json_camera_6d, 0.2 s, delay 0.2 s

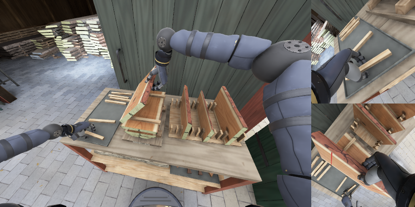R -28 -104 542, -72 40 57, 68 54 49, 18, tips 14 26 125, 20 60 126, 2 58 125, -12 57 122, -27 53 109. L -435 203 690, 0 71 71, -32 67 -67, 27, tips 15 -25 124, 24 -68 125, 6 -68 125, -10 -40 66, -22 -39 60. Base. Head 0 45. Camera 1497, 0 -70 -71
{"right": {"position": [-0.028, -0.104, 0.542], "rotation": [0.110, -0.745, 0.658, 0.683, 0.538, 0.494], "gripper": 0.018, "thumb": [0.014, 0.026, 0.125], "index": [0.020, 0.060, 0.126], "middle": [0.002, 0.058, 0.125], "ring": [-0.012, 0.057, 0.122], "little": [-0.027, 0.053, 0.109]}, "left": {"position": [-0.435, 0.203, 0.690], "rotation": [0.948, 0.223, -0.228, -0.319, 0.672, -0.669], "gripper": 0.027, "thumb": [0.015, -0.025, 0.124], "index": [0.024, -0.068, 0.125], "middle": [0.006, -0.068, 0.125], "ring": [-0.010, -0.040, 0.066], "little": [-0.022, -0.039, 0.060]}, "base": [0.000, 0.000, 0.000], "head": [0.001, 0.787]}

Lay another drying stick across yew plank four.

{"right": {"position": [0.007, -0.071, 0.562], "rotation": [0.132, -0.744, 0.655, 0.507, 0.618, 0.600], "gripper": 0.003, "thumb": [0.017, 0.079, 0.096], "index": [0.019, 0.026, 0.108], "middle": [0.004, 0.043, 0.118], "ring": [-0.011, 0.050, 0.119], "little": [-0.025, 0.050, 0.108]}, "left": {"position": [-0.435, 0.203, 0.688], "rotation": [0.948, 0.224, -0.226, -0.318, 0.674, -0.667], "gripper": 0.028, "thumb": [0.015, -0.025, 0.124], "index": [0.024, -0.067, 0.125], "middle": [0.006, -0.067, 0.125], "ring": [-0.010, -0.040, 0.066], "little": [-0.021, -0.039, 0.060]}, "base": [0.000, 0.000, 0.000], "head": [0.001, 0.786]}
